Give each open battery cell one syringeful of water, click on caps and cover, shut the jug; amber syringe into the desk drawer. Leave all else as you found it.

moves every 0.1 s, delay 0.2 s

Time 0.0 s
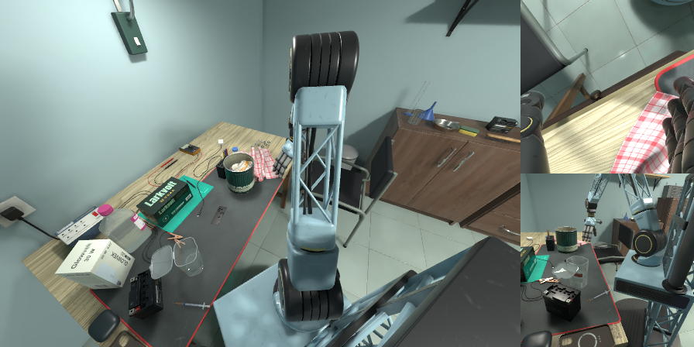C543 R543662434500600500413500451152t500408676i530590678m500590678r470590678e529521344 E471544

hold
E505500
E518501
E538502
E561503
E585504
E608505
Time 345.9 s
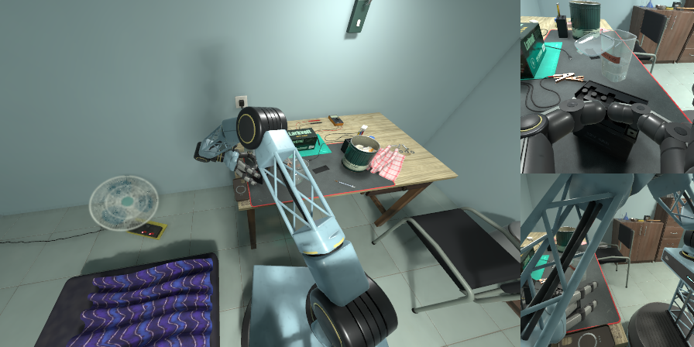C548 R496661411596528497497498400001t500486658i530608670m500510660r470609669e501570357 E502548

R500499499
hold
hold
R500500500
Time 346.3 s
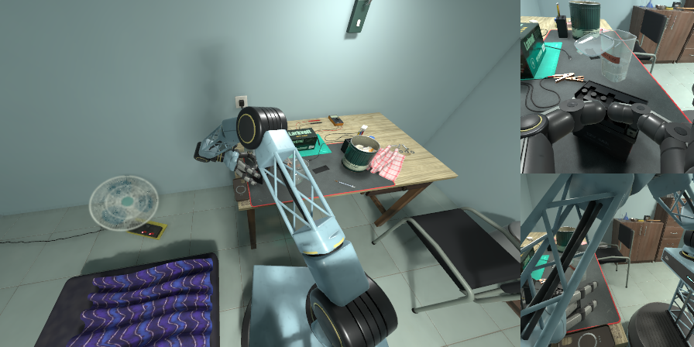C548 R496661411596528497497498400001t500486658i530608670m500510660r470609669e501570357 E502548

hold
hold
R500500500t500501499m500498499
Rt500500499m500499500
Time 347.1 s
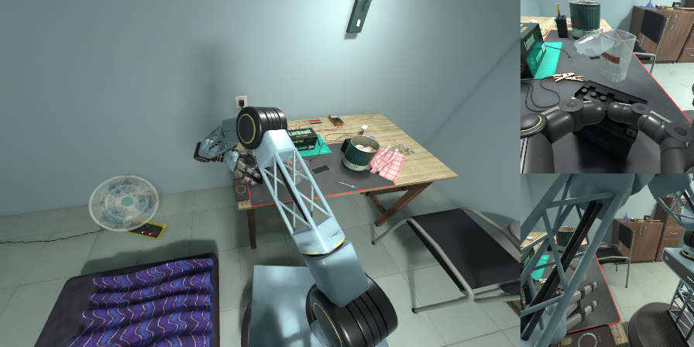C548 R496661411596528497497498400002t500485658i530608670m500511660r470609669e501570357 E502548

Rt500497500i500512491r500512491
Ri500512491r500512491
Ri500509493r500508494
Rr500505496
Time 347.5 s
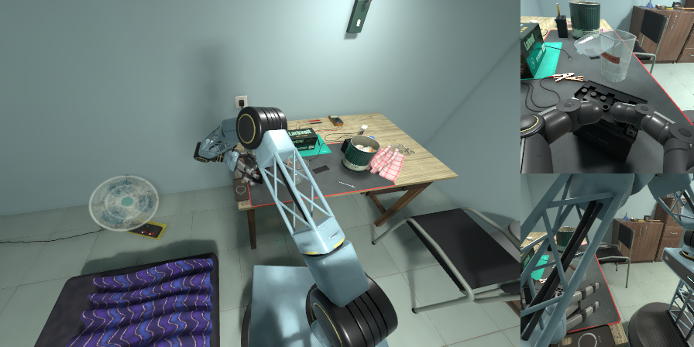C548 R496661411596528497497498400010t500482658i530619662m500515660r470619661e501570357 E502548

Ri500502498
Ri500501499
Rr500501499
hold
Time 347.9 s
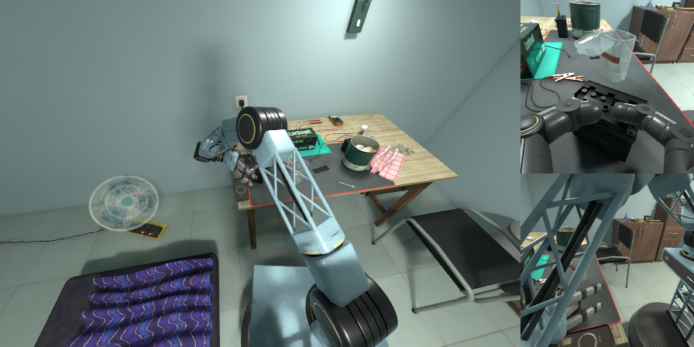C548 R496661411596528497497498400010t500482658i530624658m500516660r470624658e501570357 E502548

hold
R500495500500500504500
R501490500500501509500e508478491
R502488500501501516500e510464482
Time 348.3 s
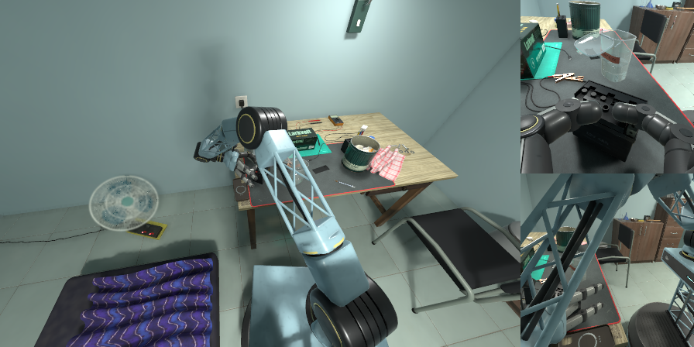C548 R496661411596529497497498400010t500482658i530625657m500516660r470625657e502569357 E502548

R502491500501501522500e520458481
R503493500501500528500e536454483
R505494501501501532500
R505495500500501533500
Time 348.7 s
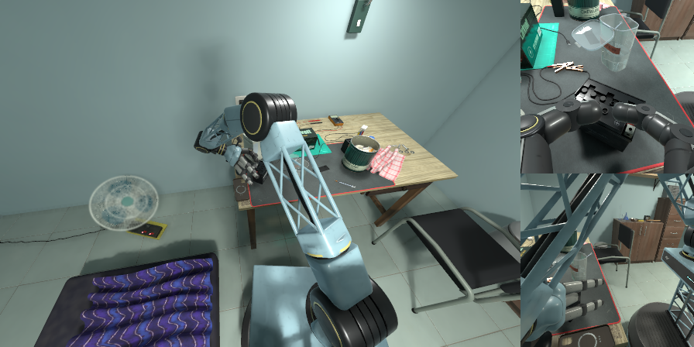C548 R496658411584554496497499400010t500482658i530625657m500516660r470625657e510554350 E502548

R504496500500501533500
R505498500500501532500
R505498500501501531500
R505500501501501530500
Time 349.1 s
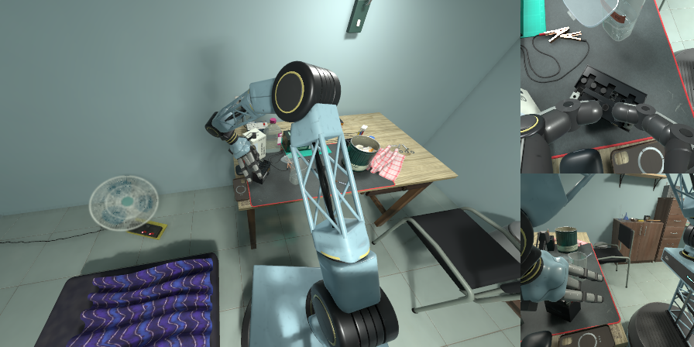C548 R497657411553585496496498400010t500482658i530625657m500516660r470625657e530538344 E502548

R505500500500500528500
R506501500500500526500
R505502500500501524500
R504502501500501521500
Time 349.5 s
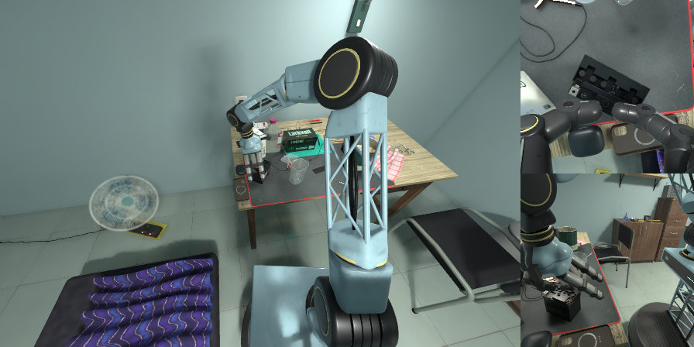C548 R498658411519598497497498400010t500482658i530625657m500516660r470625657e550530337 E502548

R503504501500500516500
R502504500500500511500
hold
hold
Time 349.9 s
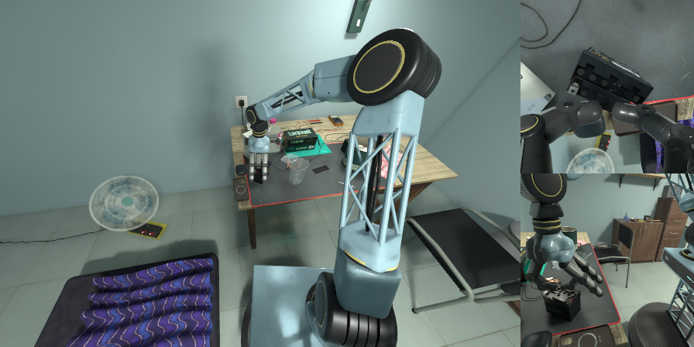C548 R498659411496600498496498400010t500482658i530625657m500516660r470625657e562529335 E502548

hold
R501507500499500500500
R502512500499499499500
R501510501
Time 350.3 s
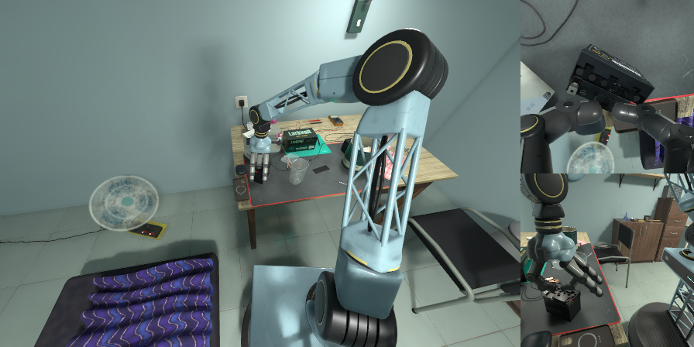C548 R498660411495600498496498400010t500482658i530625657m500516660r470625657e563529336 E502548

R500503500
hold
hold
hold
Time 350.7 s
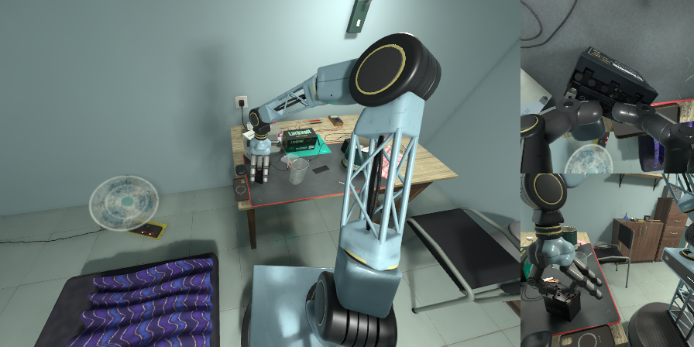C548 R499662411496600497497497400010t500482658i530625657m500516660r470625657e563530337 E502548

R500500500
R500501500
R500502500
R500503500500501499500
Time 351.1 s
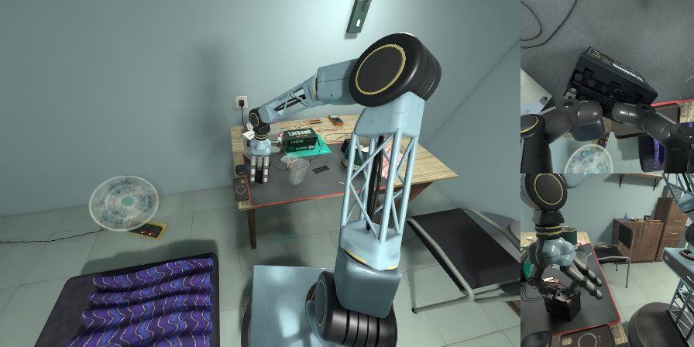C548 R499663411496600497497497400010t500482658i530625657m500516660r470625657e563530337 E502548

hold
R500502500
R501500500
hold
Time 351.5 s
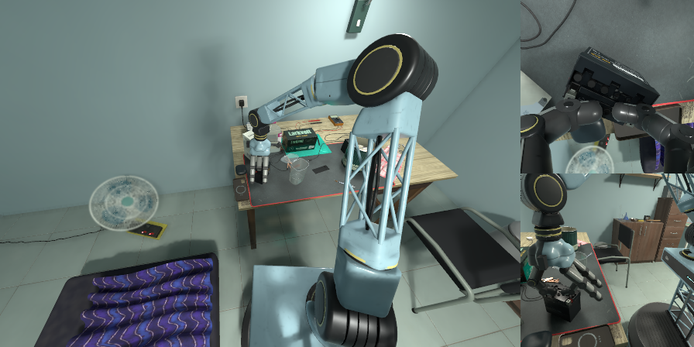C548 R499663411497600497496497400010t500482658i530625657m500516660r470625657e562531338 E502548

hold
hold
hold
hold
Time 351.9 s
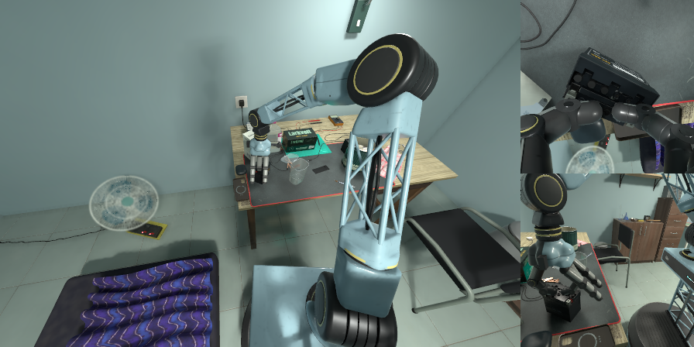C548 R499663411497600497496497400010t500482658i530625657m500516660r470625657e562531337 E502548

Rt500502500m500498500
Rt500505500m500495500
Rm500495500
Rt500504500m500495500
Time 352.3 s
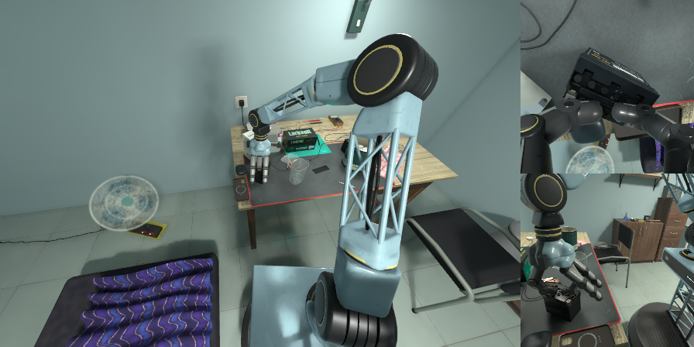C548 R499663411497600497496497400007t500484658i530625657m500514660r470625657e562531337 E502548

Rt500499500m500498500
Rt500500499i500498502m500497498r500498502
R500500500i500495505r500493506
R500498500t500502499i500494505m500496498r500493506
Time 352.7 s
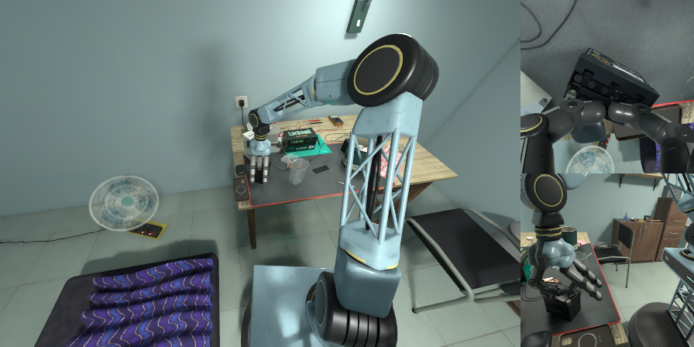C548 R499663411497600497496497400002t500485658i530624657m500511660r470624657e562531337 E502548

R500496500i500494505r500493506
R500495500i500494504r500494505
R500495500i500494504r500496503
Ri500495504r500499501
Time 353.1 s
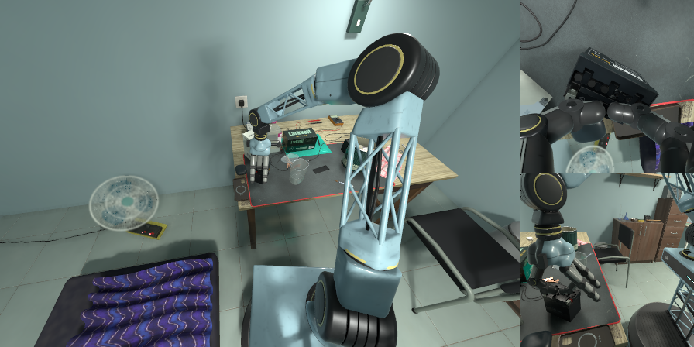C548 R499662411497600497496497400002t500485658i530617664m500510660r470616664e562530337 E502548

Ri500494504
hold
Ri500498501
Ri500499500
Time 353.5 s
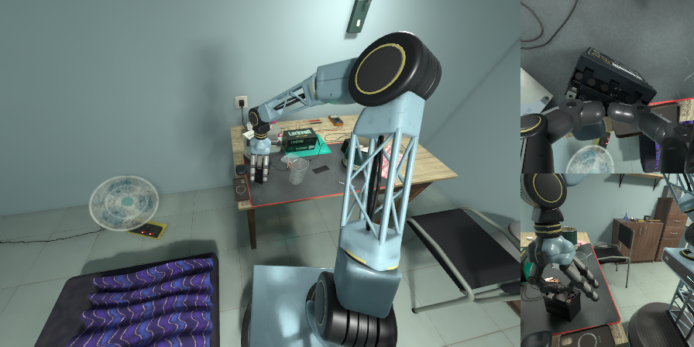C548 R499661411497600497496497400002t500485658i530609669m500510660r470614666e562530337 E502548

R499498500500499497500
R499495500500498491500
R497493500500496484500e473503505
R495494500500495478500e463507510
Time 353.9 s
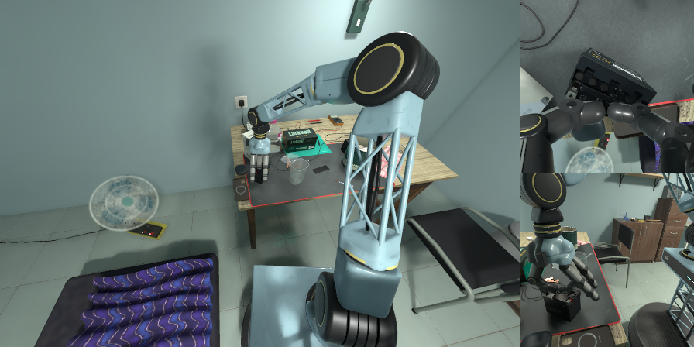C548 R499661411502600497497497400002t500485658i530608669m500510660r470614666e559530337 E502548

R495497499500495474500
R495498499501494472500
R495498499502494471500
R496499500502494470500
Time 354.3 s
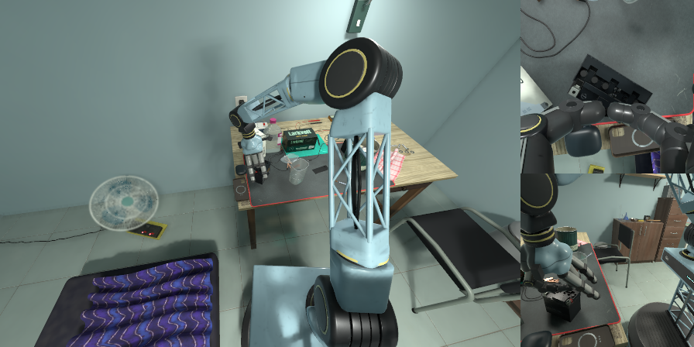C548 R498659411533594498504497400002t500485658i530608669m500510660r470615666e544533341 E502548

R495500499503494468500
R495501499504493466500
R495502498505492465500
R495503499506492465500
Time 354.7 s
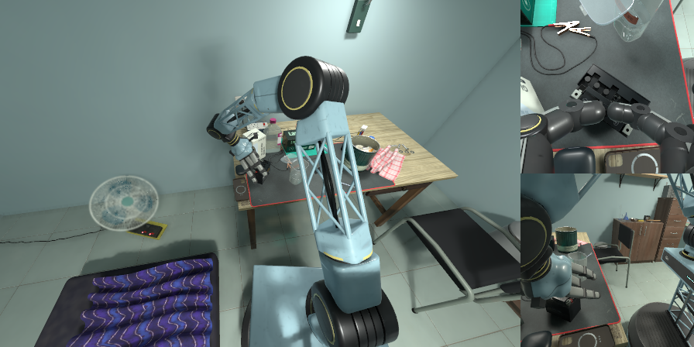C548 R497658411568573505511496401002t500485658i530608669m500510660r470615666e522542345 E502548

R496504499506492466500e455543515
R496505498506493469500e472546522
R498506499506494474500e481543522
R499506499505496480500e483533515
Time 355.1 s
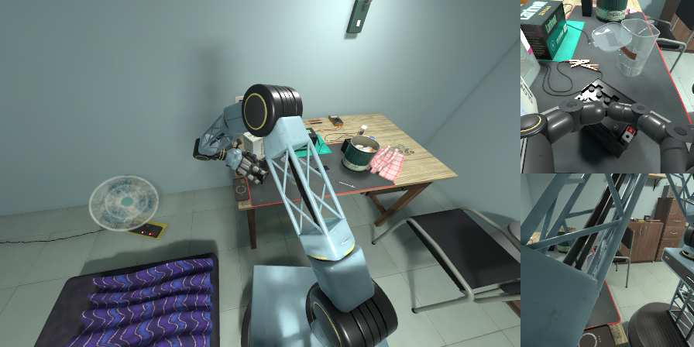C548 R496658411592536518520496402002t500485658i530608669m500510660r470615666e506557351 E502548

R499506499504497486500e487525510
R501505499502498491500e493516506
hold
hold
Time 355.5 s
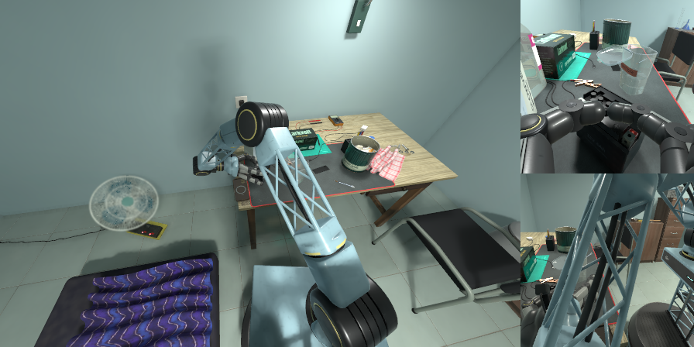C548 R496660411596515523524497403002t500485658i530608669m500510660r470615666e501567355 E502548

hold
R500500500
hold
R500501500
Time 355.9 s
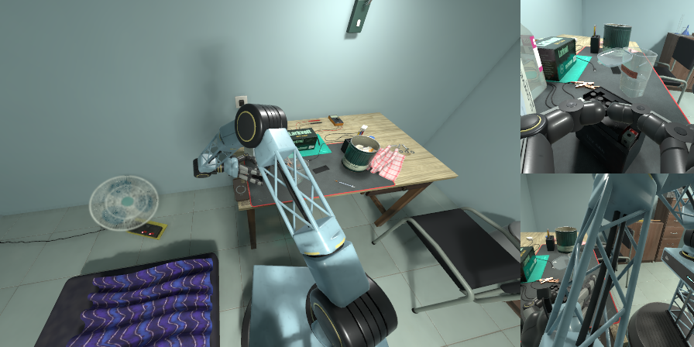C548 R496660411596514524524497403002t500485658i530608669m500510660r470615666e501568355 E502548

R500502500
R500502500e504504504
R500502500e506505506
R501503500
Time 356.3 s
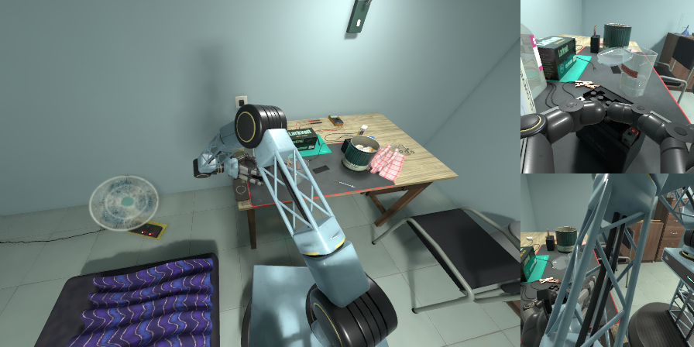C548 R496661411596514524524497403002t500485658i530608669m500510660r470615666e501568356 E502548

hold
R500503500
R500500500
hold
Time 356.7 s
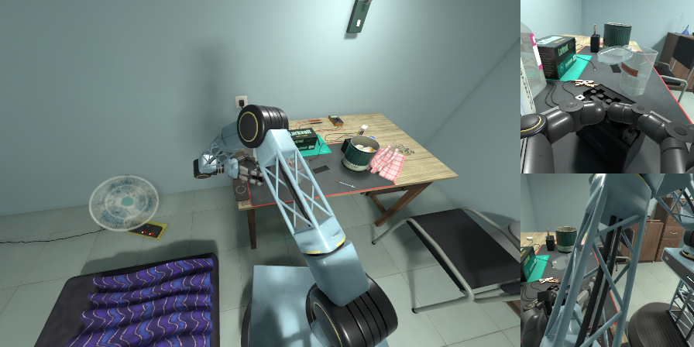C548 R496662411596514524524497403002t500485658i530608669m500510660r470615666e502570357 E502548

hold
hold
hold
hold
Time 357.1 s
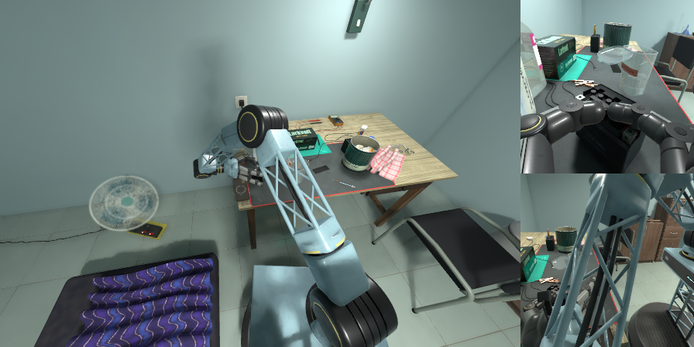C548 R496662411596514524524497403002t500485658i530608669m500510660r470615666e502569357 E502548

Rm500498499
Rt500501500m500499500
Rt500499500m500501500
hold
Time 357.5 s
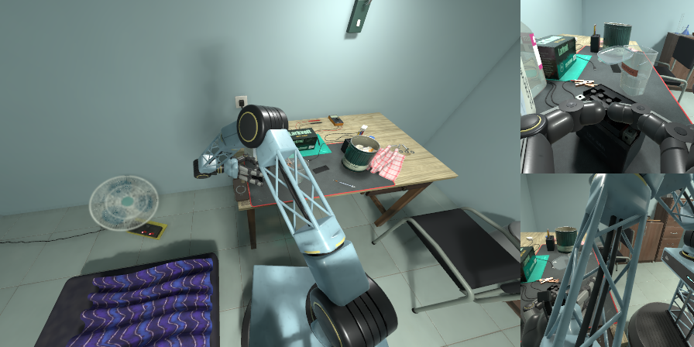C548 R496662411596514524524497403002t500485658i530608669m500510660r470615666e502569357 E502548

Rt500498500m500501500
Rt500498500i500501499m500502500
Rt500497500i500509494m500505500r500505496
Rt500498500i500511493r500506495
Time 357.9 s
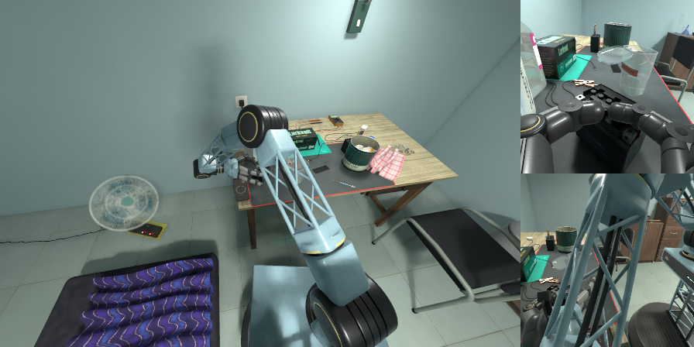C548 R496662411596514524524497403005t500484658i530608669m500512660r470615666e502569357 E502548

Ri500510493r500506495
Ri500508494r500505496
Ri500506495r500505496
Rr500505496
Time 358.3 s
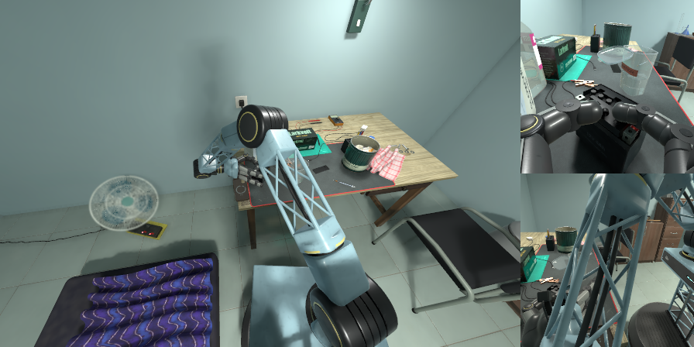C548 R496662411596514524524497403011t500482658i530620661m500516660r470620661e502569357 E502548

hold
Ri500501499
hold
hold
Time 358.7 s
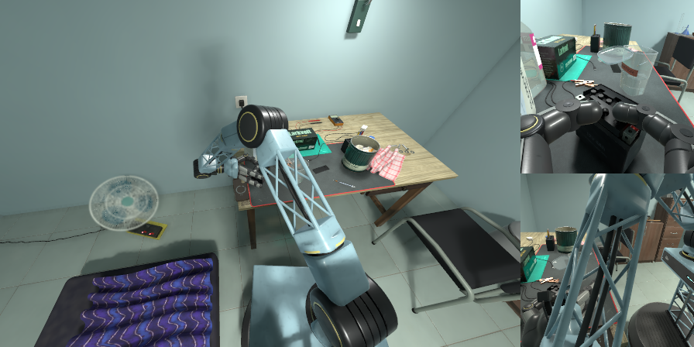C548 R496662411596514524524497403011t500482658i530624657m500516660r470624658e502569357 E502548

R501496500499501503500e501492496
R501490500498501507500e501479488
R501487500497501514500e506466481
R500489500495501520500e519461483
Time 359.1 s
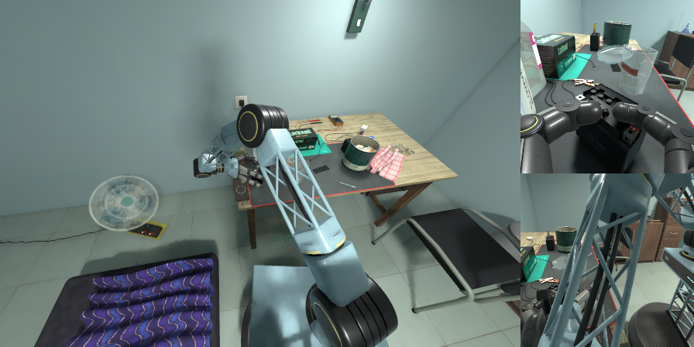C548 R496660411596518523524496403011t500482658i530624657m500516660r470624657e502566355 E502548

R501492500493501527500
R502493501492501531500
R502494500492501533500
R502496501492502533500
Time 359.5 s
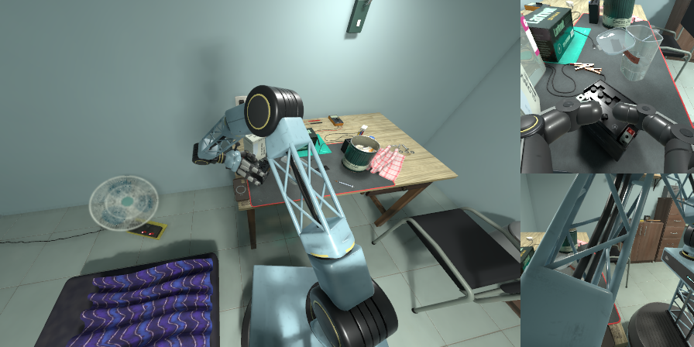C548 R496658411585550519524496403011t500482658i530624657m500516660r470624657e514550349 E502548

R503497501492502532500
R503498502492501531500e559476490
R503499501492501530500
R503499501493501528500
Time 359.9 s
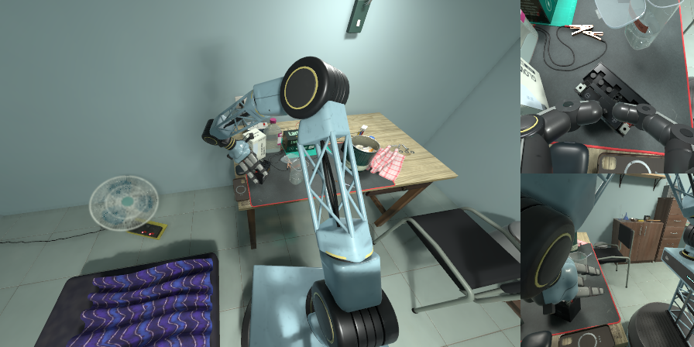C548 R496657411556582511524497403011t500482658i530624657m500516660r470624657e535538345 E502548

R503500501493501527500
R503501501493501526500
R504503501493501524500
R503504500495501520500
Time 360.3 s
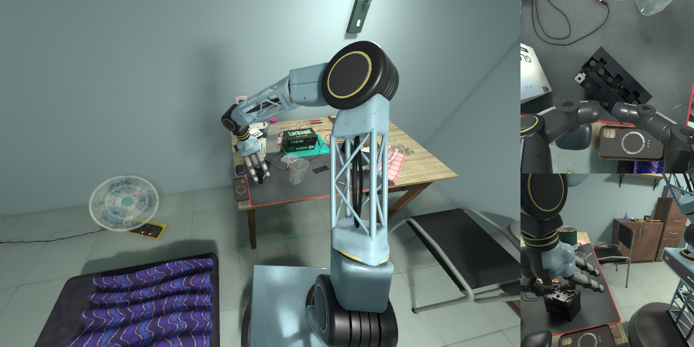C548 R496657411523597502524497403011t500482658i530625657m500516660r470624657e555534342 E502548

R501504500496500515500
R501503501498500509500
hold
hold
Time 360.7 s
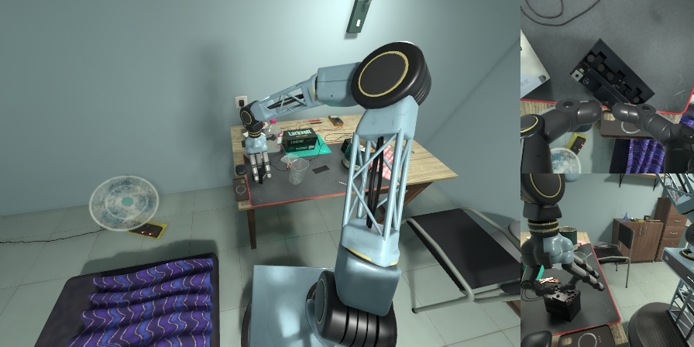C548 R496659411502600497524497403011t500482658i530625657m500516660r470624657e568535341 E502548

R500501499
R501504500
R501508500500500501500
R500509500
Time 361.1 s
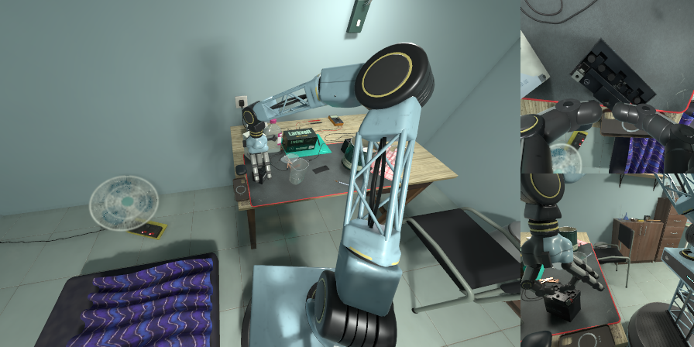C548 R496659411501600497524497403011t500482658i530625657m500516660r470624657e568535342 E502548

R500507500
R500504500
hold
hold
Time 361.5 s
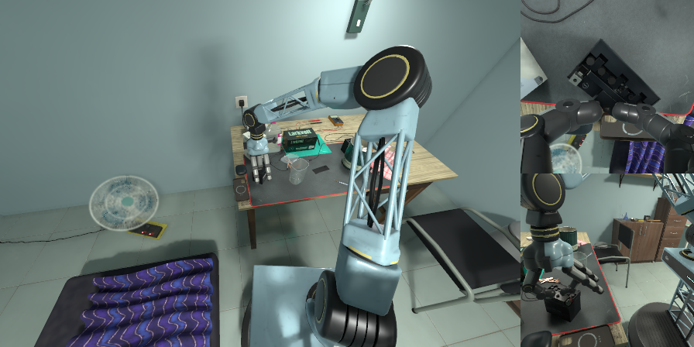C548 R496662411500600497524497403011t500482658i530625657m500516660r470624657e569537343 E502548

hold
hold
R500500500
R500502500
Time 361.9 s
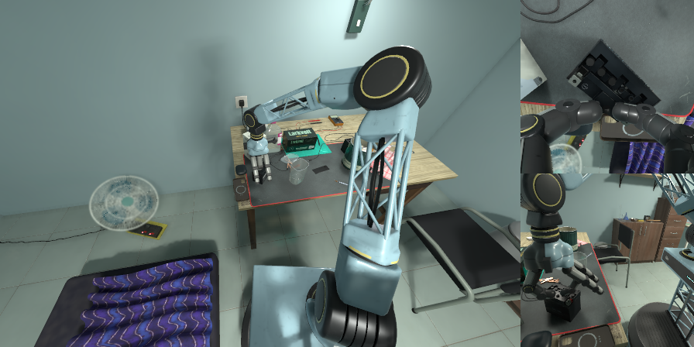C548 R496663411500600497524497403011t500482658i530625657m500516660r470624657e569537343 E502548

R500503500
R500503500500499500500
R500500500500500500500
hold
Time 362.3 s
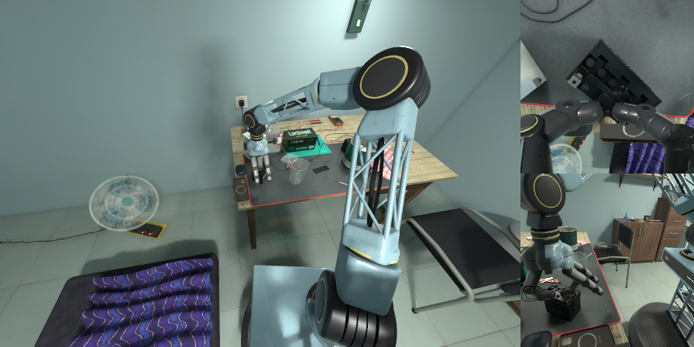C548 R496663411500600497524497403011t500482658i530625657m500516660r470624657e569537343 E502548

hold
hold
hold
Rt500500501
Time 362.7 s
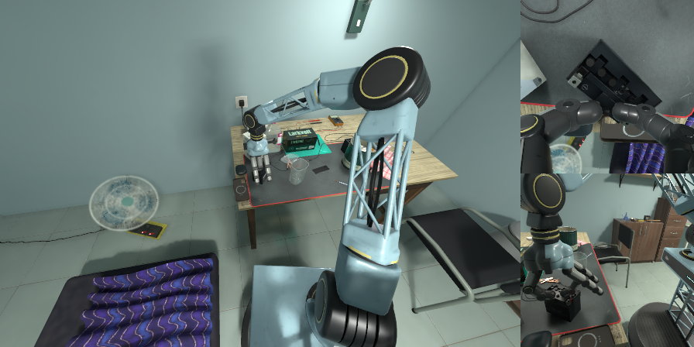C548 R496663411500600497524497403011t500482657i530625657m500516660r470624657e569537343 E502548

Rm500499500
Rt500504500m500496500
R500500500500499500500t500505500m500495500
Rm500495500
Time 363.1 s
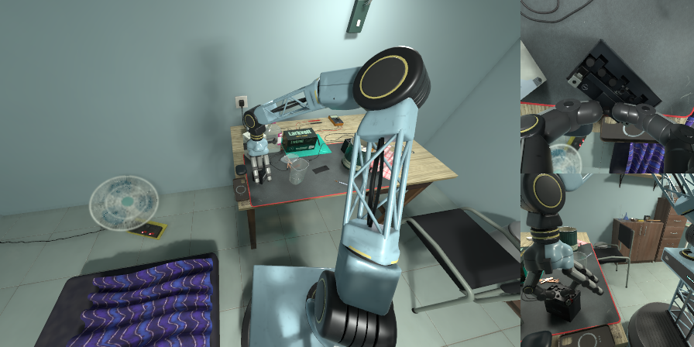C548 R496663411500600497524497403009t500483658i530625657m500515660r470624657e569537343 E502548

Rt500504500m500495500
Rt500500499i500499501m500498499
Rt500500499i500494505m500496497r500496504
R500499500i500493506r500493506
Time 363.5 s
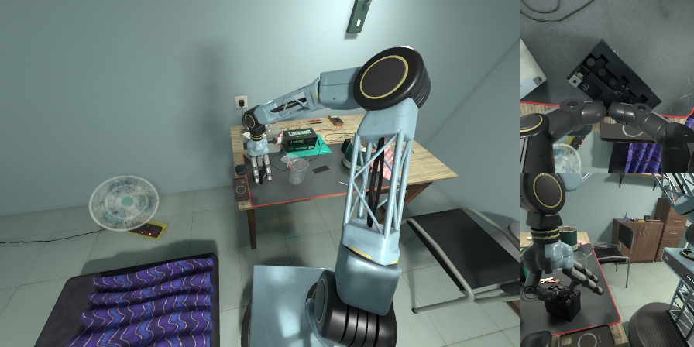C548 R496663411500600497524497403002t500486658i530624657m500512661r470624657e569537343 E502548

R500498500t500503499i500492506m500496498r500493506
R500496500i500492506r500493505
R500495500i500492506r500494504
R500495500i500492505r500495504
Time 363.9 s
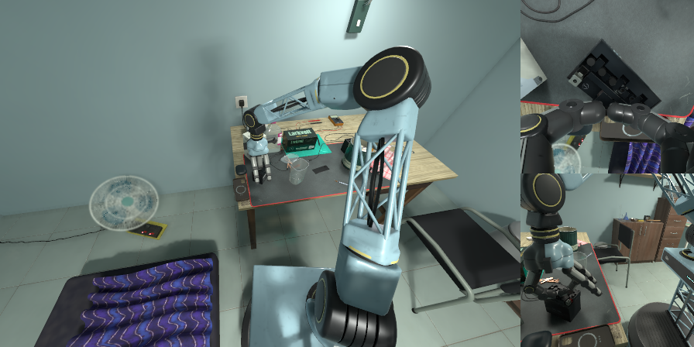C548 R496662411500600497524497403001t500486658i530615664m500510660r470617664e569537343 E502548

Ri500494504r500493504
Ri500495503r500495503
hold
Rr500497502
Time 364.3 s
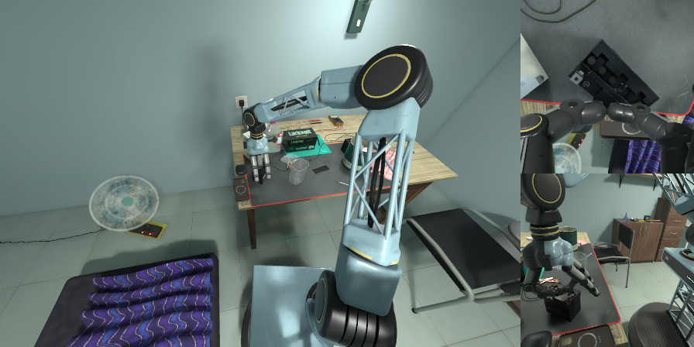C548 R496661411500600497524497403001t500486658i530607670m500510660r470608669e569536342 E502548

R500499500500500498500
R499496499502500493500
R498494499504500487500
R498494498505500481500e464497501
